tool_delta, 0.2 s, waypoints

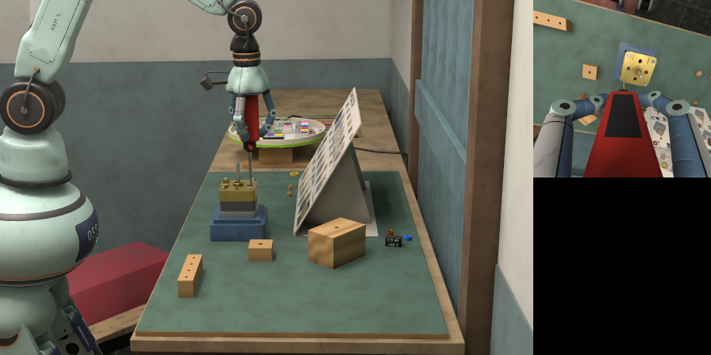R -47 434 1751, 1 100 0, 36 0 93, 38, tips 0 -28 145, 25 16 145, -20 12 145. Base. Camera 693, -1 29 96, 100 2 0

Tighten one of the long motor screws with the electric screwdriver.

R500500506500500500485t500540473i454471457m544474455 B500500500
